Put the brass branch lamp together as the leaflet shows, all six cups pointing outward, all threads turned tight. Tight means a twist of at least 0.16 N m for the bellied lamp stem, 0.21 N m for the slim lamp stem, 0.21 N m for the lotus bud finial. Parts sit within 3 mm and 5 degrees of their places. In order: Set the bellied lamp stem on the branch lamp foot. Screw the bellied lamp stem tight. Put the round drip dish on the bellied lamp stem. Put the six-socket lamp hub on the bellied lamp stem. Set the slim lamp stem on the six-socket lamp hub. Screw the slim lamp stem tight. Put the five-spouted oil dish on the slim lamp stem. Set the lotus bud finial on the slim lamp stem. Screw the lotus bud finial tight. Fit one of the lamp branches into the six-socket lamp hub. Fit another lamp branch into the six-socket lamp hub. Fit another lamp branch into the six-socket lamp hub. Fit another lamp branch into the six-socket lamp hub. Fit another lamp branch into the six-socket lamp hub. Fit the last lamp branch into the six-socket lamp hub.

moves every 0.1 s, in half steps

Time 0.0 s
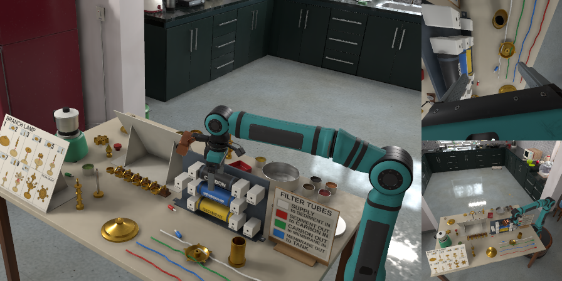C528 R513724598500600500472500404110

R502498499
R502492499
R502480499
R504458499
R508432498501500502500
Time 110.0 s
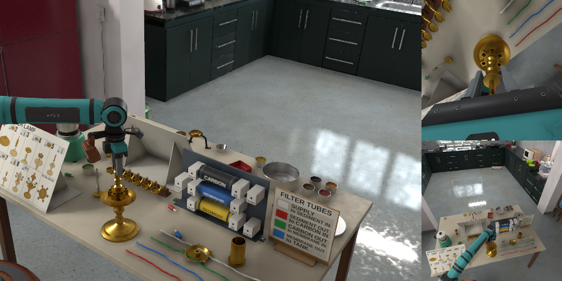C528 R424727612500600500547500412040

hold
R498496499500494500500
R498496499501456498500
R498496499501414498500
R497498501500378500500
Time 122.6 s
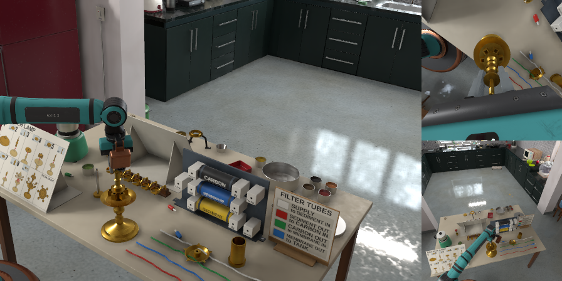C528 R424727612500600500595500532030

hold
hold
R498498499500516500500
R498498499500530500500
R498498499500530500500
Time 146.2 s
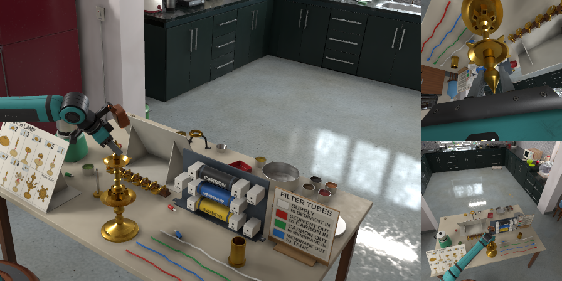C528 R426707614552580528453500588031

hold
R498498499499500502512
hold
hold
R498498499500500500500
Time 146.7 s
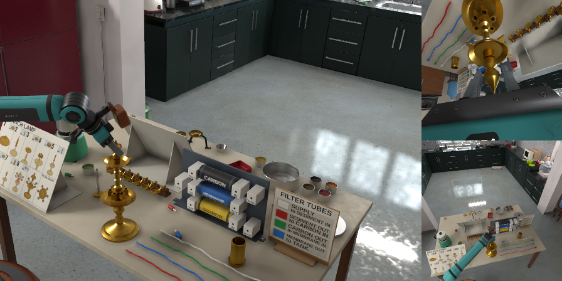C528 R426707613552581528453500588043

R497498501499500502500
R496500498496500507500
R496500498492500516500
R495502497487500525500
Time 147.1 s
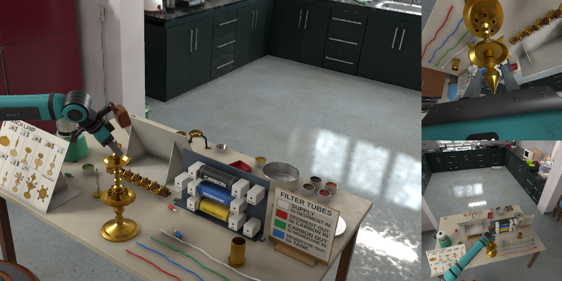C528 R426707613548584526453500588043

R495502497482500534500
R492504498478500541500
R490502497476500544500
R490502497475500546500
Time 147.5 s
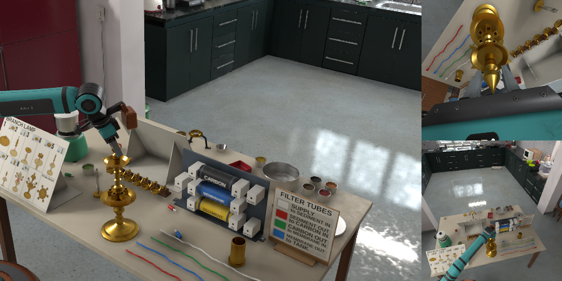C528 R425708613529594516453500588043

R491500495476500544500
R490500497477500542500
R491500495480500537500
R492498498484500530500
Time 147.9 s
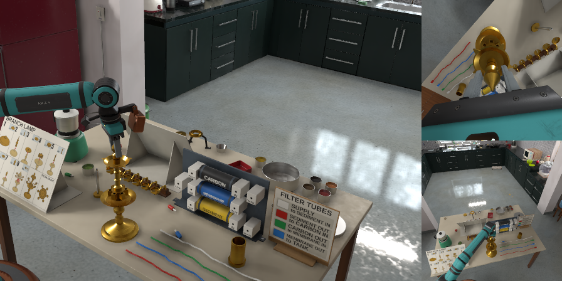C528 R424708612507600504453500588043

R492498498489500521500
hold
hold
hold
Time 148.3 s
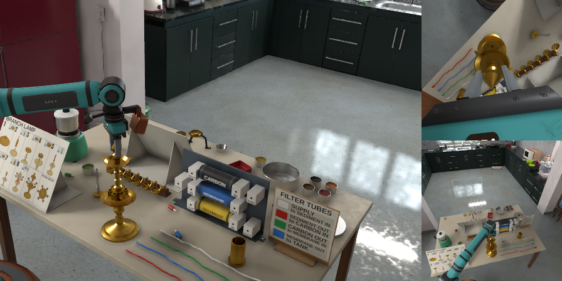C528 R423708612500600500453500588043

R497498501500500500460
R499498502500500500460
R497498501500500500469
hold
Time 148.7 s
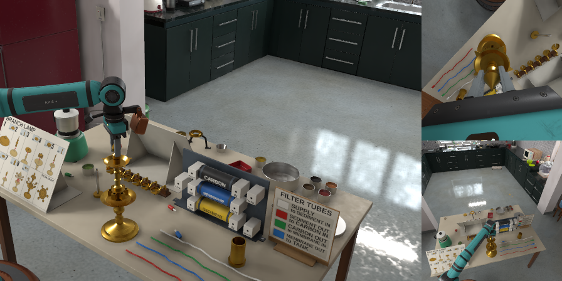C528 R423708612500600500453500588031

R497498501500522500500
R497498501500562500500
R498498499500598500500
R498498499500622500500
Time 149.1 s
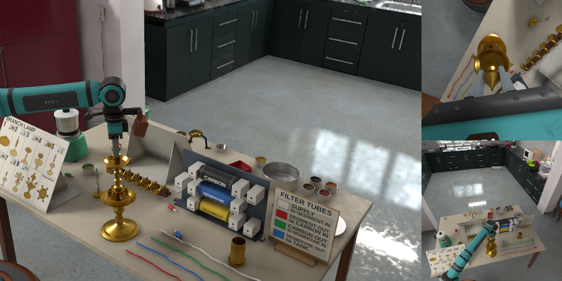C528 R423709612500600500484500599031

R498498500500630500500
R498498500500634500500
R498498500500634500500
R498498499500634500500
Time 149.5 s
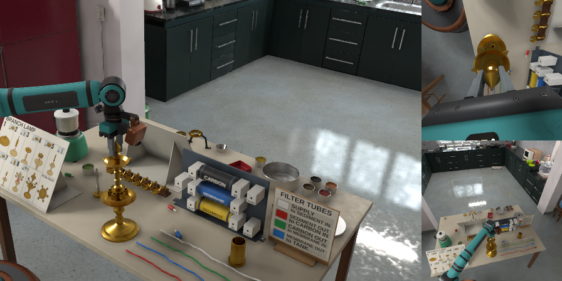C528 R423709613500600500554500584031

R499498498500634500500
R498498497500636500500
R497498497500636500500
R498498496500636500500
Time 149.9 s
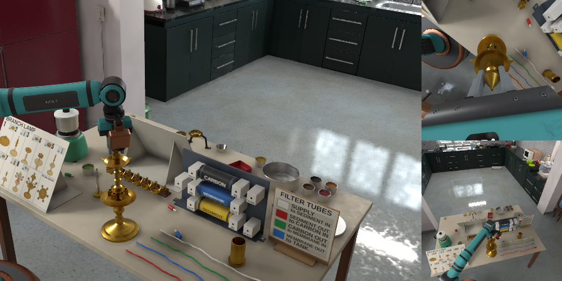C528 R424709613500600500597500525031

R497498497500634500500
R497498495500634500500
R496496496500634500500
R495496497500634500500
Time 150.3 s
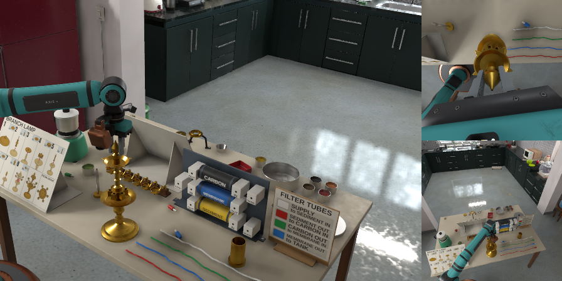C528 R424709613500600500588500453031

R495496498500612500500
R495496496500574500500
R494496497
hold
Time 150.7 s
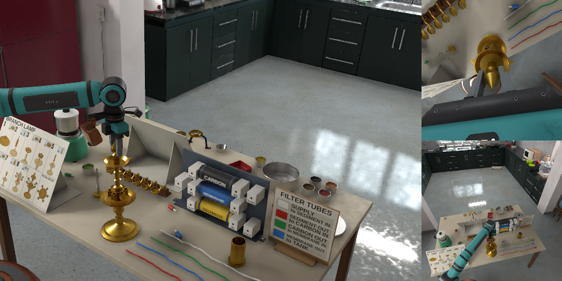C528 R424709612500600500562500422031

hold
hold
R497498500
hold
hold
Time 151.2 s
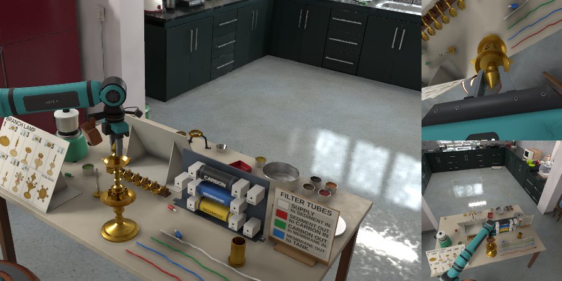C528 R424709613500600500561500421031

hold
hold
R496496499500500500510
hold
hold
